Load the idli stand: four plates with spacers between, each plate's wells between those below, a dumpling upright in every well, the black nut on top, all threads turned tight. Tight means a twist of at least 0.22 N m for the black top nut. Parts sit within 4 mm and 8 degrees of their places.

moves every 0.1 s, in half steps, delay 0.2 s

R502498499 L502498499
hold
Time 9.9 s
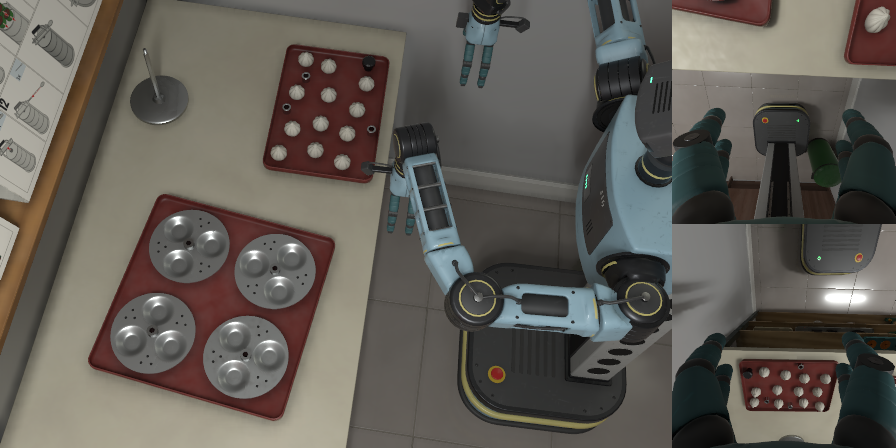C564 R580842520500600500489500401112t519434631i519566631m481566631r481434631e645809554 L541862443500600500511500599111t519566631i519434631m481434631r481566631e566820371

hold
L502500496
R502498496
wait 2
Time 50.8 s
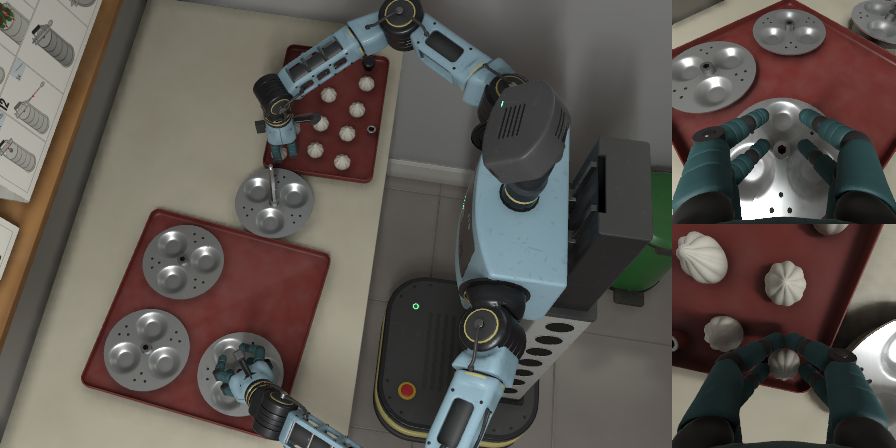C564 R478900495508600501513500401000t519493631i519508631m481523631r481477631e541821523 L459889365461567563585500553029t519522631i519477631m481477631r481523631e545829294

R504494502
R504482500r500506499
R508456493
R511434479
R525430441
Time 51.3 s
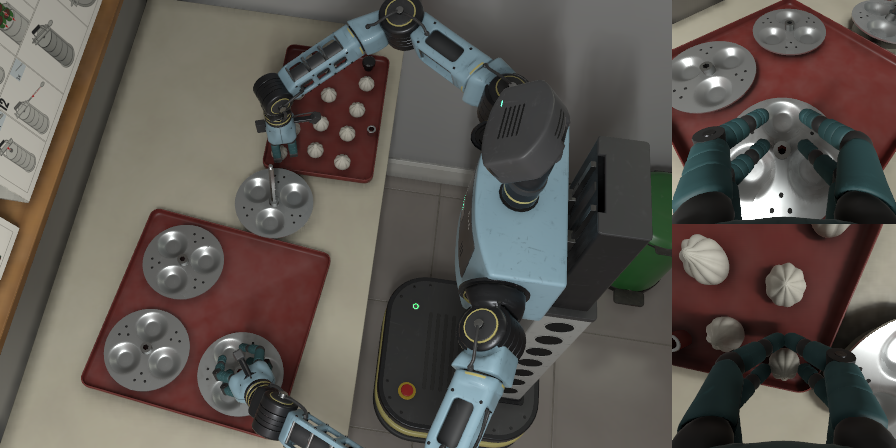C564 R479899495509600502513500401000t519494631i519507631m481522631r481478631e541820523 L459889365461567563585500553029t519522631i519477631m481477631r481523631e545829294

R539440402
R550454371e481474481
R553468360e469476468
R542498376499500498500
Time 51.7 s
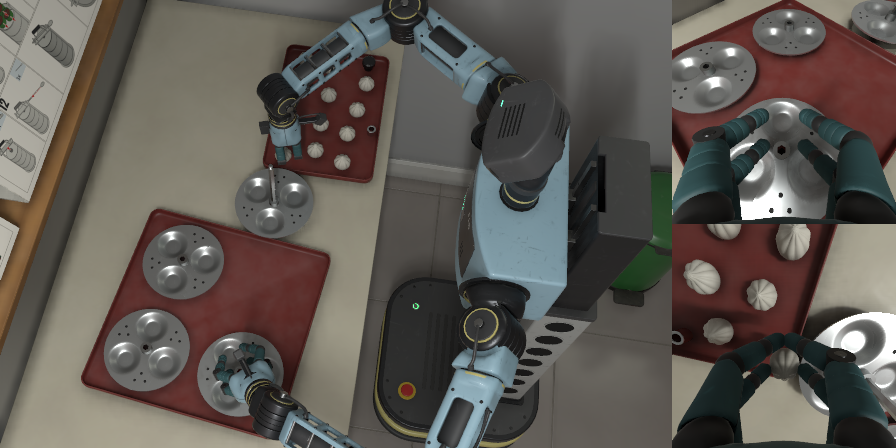C564 R482889486508600502513501401000t519494631i519507631m481522631r481478631e542816524 L459889365461567563585500553029t519522631i519477631m481477631r481523631e545829294

R525530406
R511548442
R501550471
R501534490 L501498502
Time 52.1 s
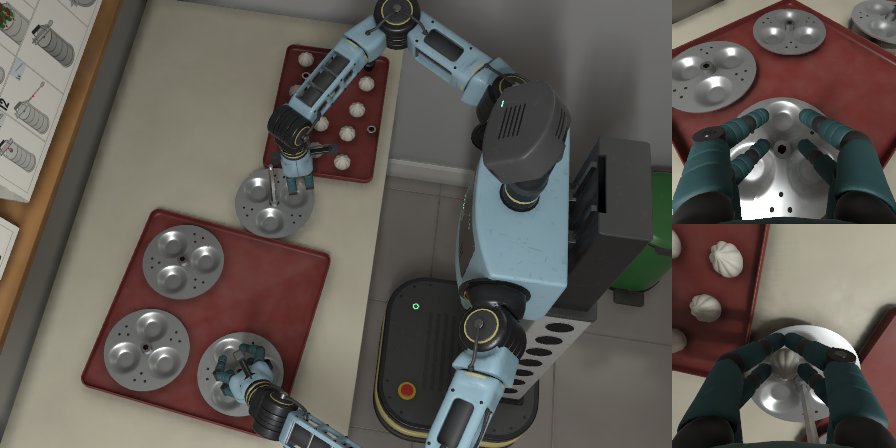C564 R488889467509600502513501401000t519494631i519507631m481522631r481478631e537814519 L459889364461567563585500553029t519522631i519477631m481477631r481523631e545828294

R501518497
hold
hold
hold
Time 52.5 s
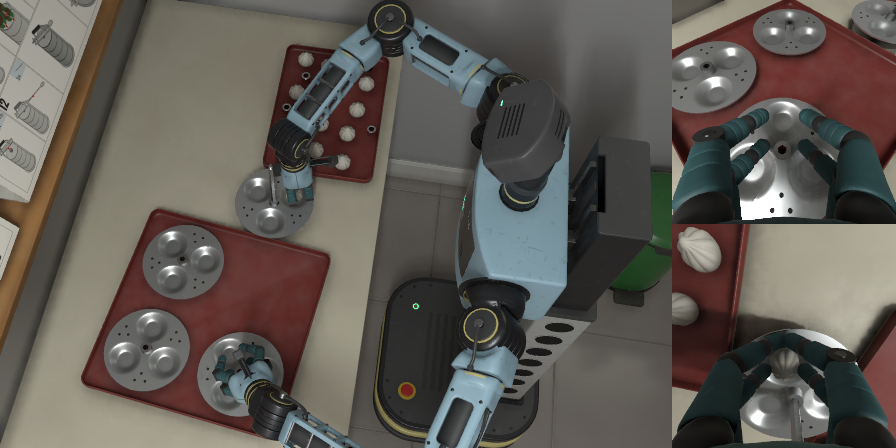C564 R488894465509600501513500401000t519494631i519507631m481522631r481479631e535817516 L459889365461567563585500553029t519522631i519477631m481477631r481523631e545828294

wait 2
R501502502
R502506503m500495499
R500504504t500496500i500502500m500497500r500502499
R502498503t500486501i500513501m500502500r500497500
R505474504t500481500i500519500m500505500r500494500
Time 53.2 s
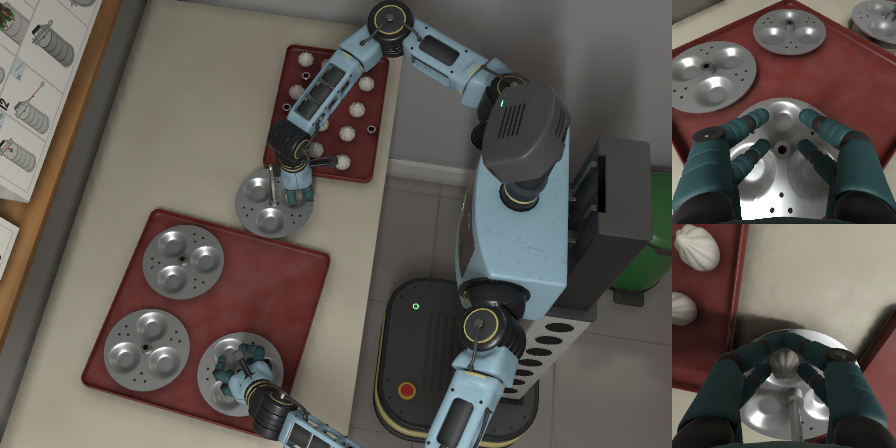C564 R488895465509600501513500401000t519494631i519507631m481522631r481479631e534817516 L459889364461567563585500553029t519522631i519477631m481477631r481523631e545829294

R511452510500496500500t500483500i500517500m500505500
R520442537500474500500
R529446571500446500500
R534470606500416500500
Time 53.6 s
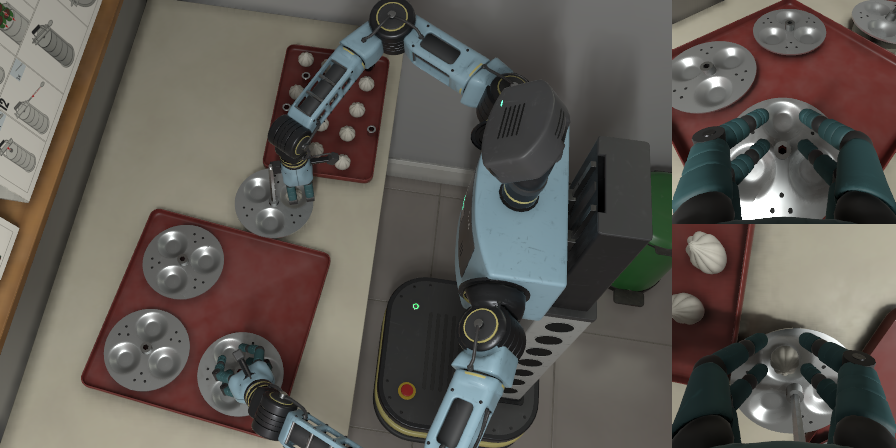C564 R489891466509600501514500401033t519475631i519524631m481526631r481474631e535816517 L459889364461567563585500553029t519522631i519477631m481477631r481523631e545829294

R534492629500396500500
R535516638499384498500
R533526635501386497500
R527530614502402499500
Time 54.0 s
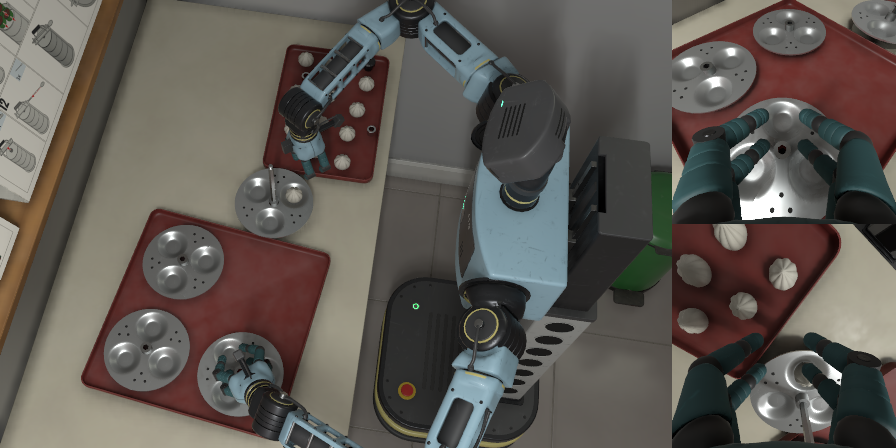C564 R492886479507600504548500412039t519472631i519527631m481527631r481473631e544814526 L459889364461567563585500553029t519522631i519477631m481477631r481523631e545829294

R522526587502422499500e554506531
R514518554503452501500e531502516
Re513498506
R503502510501490502500
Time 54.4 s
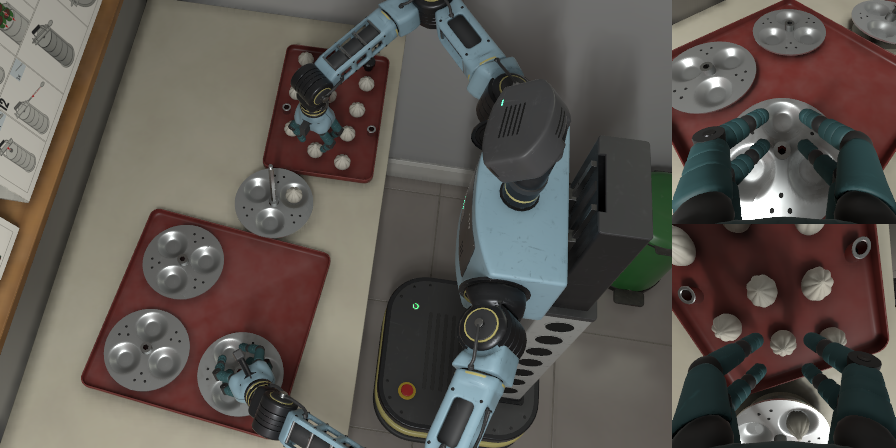C564 R496890498504600507587500451039t519472631i519527631m481527631r481473631e556816534 L459889365461567563585500553029t519522631i519477631m481477631r481523631e545828294

hold
hold
hold
hold
